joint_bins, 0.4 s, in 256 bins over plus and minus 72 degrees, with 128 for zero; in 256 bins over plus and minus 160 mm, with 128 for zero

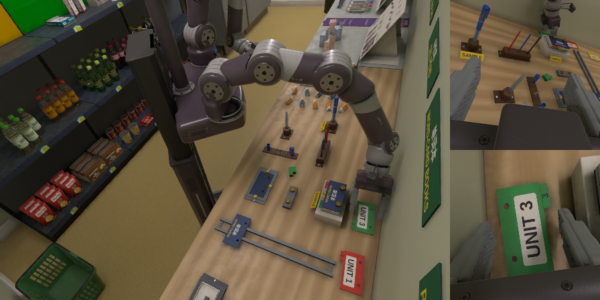R joints 30 69 19 63 -51 47 -42, 391 -528 33, -35 -46 -82, -81 59 1, 70. L joints 26 13 53 128 -86 -73 5, 299 66 258, 41 -87 -29, -81 -49 33, 94. Torso joints 835. Base. Camera -5 -882 813, 3 71 -71, 96 -22 -17

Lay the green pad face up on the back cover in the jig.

128 131 128 125 128 128 129 190 128 128 128 128 128 128 128 255 128 128 128 128
